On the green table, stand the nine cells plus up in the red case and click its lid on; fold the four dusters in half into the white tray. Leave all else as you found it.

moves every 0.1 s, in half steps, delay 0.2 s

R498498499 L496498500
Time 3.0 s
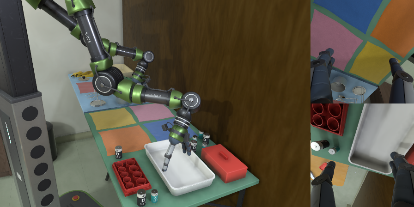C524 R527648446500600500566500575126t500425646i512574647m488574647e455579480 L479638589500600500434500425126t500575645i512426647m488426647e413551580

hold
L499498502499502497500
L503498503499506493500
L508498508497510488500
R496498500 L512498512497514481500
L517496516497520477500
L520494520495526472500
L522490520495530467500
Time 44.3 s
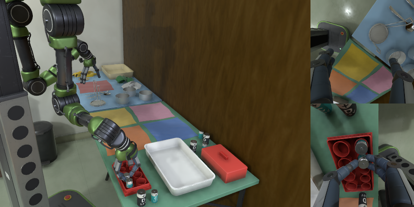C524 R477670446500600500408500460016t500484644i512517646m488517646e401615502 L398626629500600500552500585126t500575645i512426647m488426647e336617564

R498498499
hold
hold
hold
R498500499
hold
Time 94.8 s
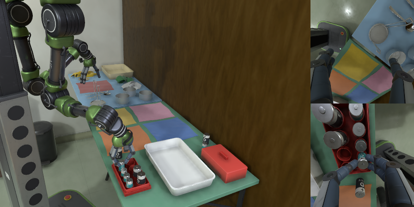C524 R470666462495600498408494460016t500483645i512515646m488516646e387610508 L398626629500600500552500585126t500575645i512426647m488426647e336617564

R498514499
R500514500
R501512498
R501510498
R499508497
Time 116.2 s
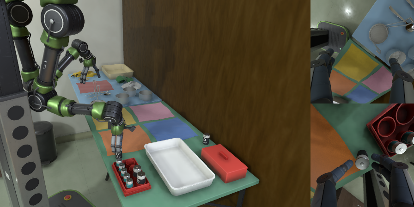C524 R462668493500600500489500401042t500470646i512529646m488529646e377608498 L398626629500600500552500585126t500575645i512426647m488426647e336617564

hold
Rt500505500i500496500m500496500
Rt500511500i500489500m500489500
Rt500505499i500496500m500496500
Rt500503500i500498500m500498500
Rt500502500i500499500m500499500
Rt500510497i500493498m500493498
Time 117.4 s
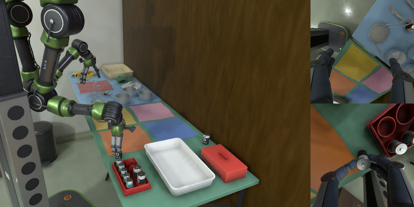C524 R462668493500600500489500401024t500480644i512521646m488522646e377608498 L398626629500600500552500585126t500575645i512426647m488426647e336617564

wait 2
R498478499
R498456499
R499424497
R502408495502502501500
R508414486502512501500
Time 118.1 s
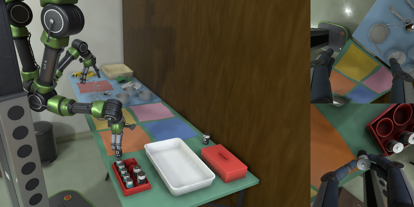C524 R462662493500600500489500401024t500480644i512521646m488522646e376608498 L398626629500600500552500585126t500575645i512426647m488426647e336617564

R517434477500522500500
R525458467500532500500
R530474461500538500500
R534482458500540500500
R534486456500542500500
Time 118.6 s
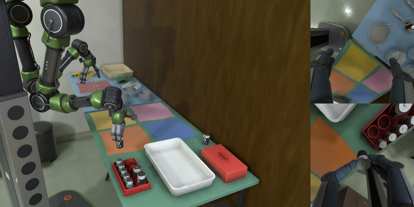C524 R465650488500600500474500404024t500480644i512521646m488522646e381610500 L398626629500600500552500585126t500575645i512426647m488426647e336617564

R532488457500542500500
R532490457500542500500
R528492460500542500500
R526496461500542500500
R523500462500540500500
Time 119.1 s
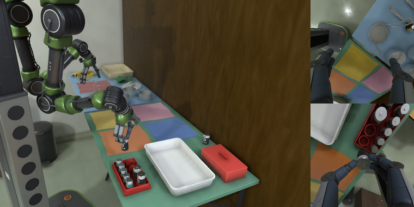C524 R472647480500600501446500416024t500480644i512521646m488522646e387612501 L398626629500600500552500585126t500575645i512426647m488426647e336617564

R523502462500540500500
R522502464500540500500
R522500464498542499500
R522500464498542499500
R524502465498542499500
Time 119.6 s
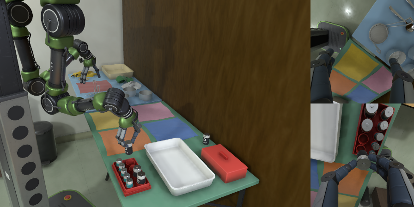C524 R477648473499600501426500432024t500480644i512521646m488522646e391613501 L398626629500600500552500585126t500575645i512426647m488426647e336617564

R522510466500540500500
R520518469500538500500
R512532477500528500500
R506542485
R501544492
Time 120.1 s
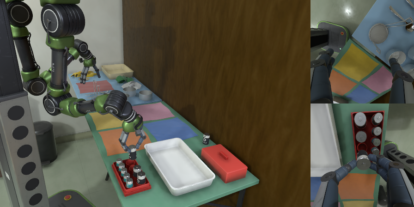C524 R482650466499600501410500456024t500480644i512521646m488522646e393613500 L398626629500600500552500585126t500575645i512426647m488426647e336617564

R500538496
R498524499
hold
hold
hold
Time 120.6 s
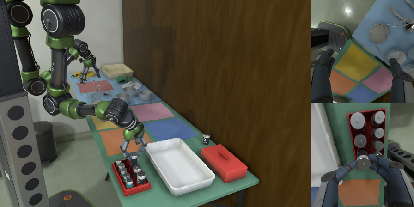C524 R482658465499600501408500460024t500480644i512521646m488522646e393613500 L398626629500600500552500585126t500575645i512426647m488426647e336617564

hold
R500500500
R503504499497500503500t500515495
R503510499495500507500
R504512500494500508500
R502512501
R500512500
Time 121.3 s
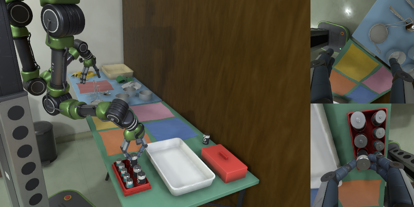C524 R483659465497600499408497460024t500480645i512521646m488521646e393613499 L398626629500600500552500585126t500575645i512426647m488426647e336617564

R498512499
R498514499
R498514499
R498512499
R498512499
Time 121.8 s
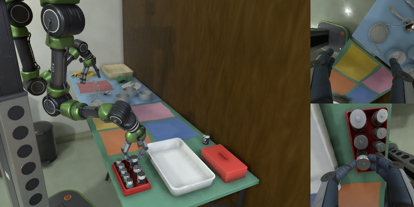C524 R483662465495600498408495460024t500480645i512521646m488521646e393614499 L398626629500600500552500585126t500575645i512426647m488426647e336617564

R498512499
R498514499
R498514499
R498512499
R498512499
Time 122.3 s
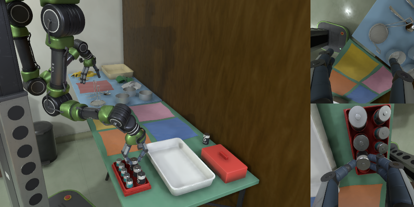C524 R483665465495600498408495460024t500480645i512521646m488521646e393613499 L398626629500600500552500585126t500575645i512426647m488426647e336617564

R498510499
hold
R498498499
hold
hold
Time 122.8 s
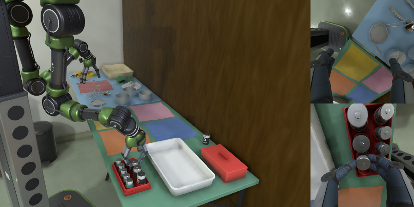C524 R483667465496600498408495460024t500480645i512521646m488521646e393613499 L398626629500600500552500585126t500575645i512426647m488426647e336617564

hold
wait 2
Rt500514496i500487496m500487496
Rt500506498i500495498m500494498
Rt500499500i500501500m500501500
Rt500498500i500502500m500502500
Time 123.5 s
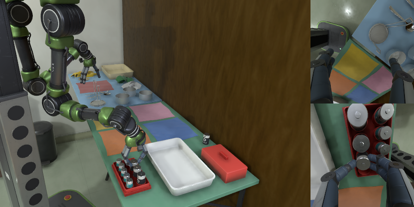C524 R483667465495600498408495460024t500480645i512521646m488521646e393613499 L398626629500600500552500585126t500575645i512426647m488426647e336617564

Rt500497500i500503500m500503500
Rt500497500i500503500m500503500
hold
hold
Rt500498500i500501500
hold
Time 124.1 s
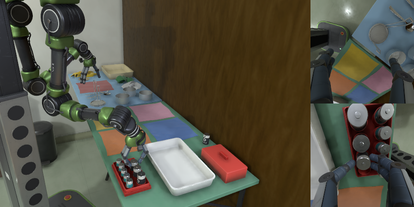C524 R483667465495600498408495460034t500475645i512525646m488526646e393613499 L398626629500600500552500585126t500575645i512426647m488426647e336617564

Rt500498500
Ri500501500
Rm500501500
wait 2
R501478498t500498500i500502500m500502500
R502458501
R514438508500496500500
R529434519501492498500
R554448537502486495500
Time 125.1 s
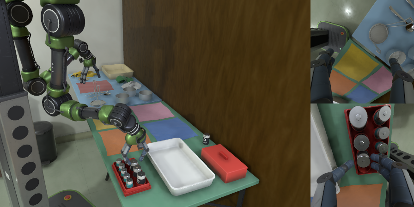C524 R483663465496600498408495460040t500471645i512528646m488528646e393614499 L398626629500600500552500585126t500575645i512426647m488426647e336617564

R573468552503480493500
R590484563502476490500
R597494568502474490500
R600496572502472490500
R600498572505472489500
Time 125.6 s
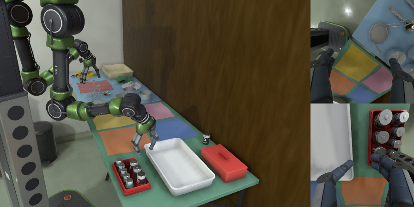C524 R497655474500600498414499449040t500471645i512528646m488528646e400615493 L398626629500600500552500585126t500575645i512426647m488426647e336617564

R600496572505472489500
R600496570505472489500
R600496570503474488500
R600496570503474488500
R600496572503474488500
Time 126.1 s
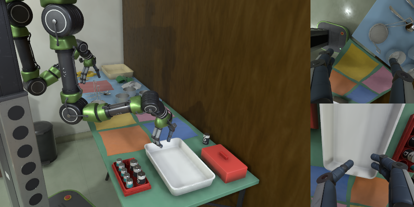C524 R518655489507600501426505433040t500471645i512528646m488528646e415617487 L398626629500600500552500585126t500575645i512426647m488426647e336617564

R600496572503472488500
R600496572503472488500
R600496570503472488500
R600496570505474489500
R600496570505474489500
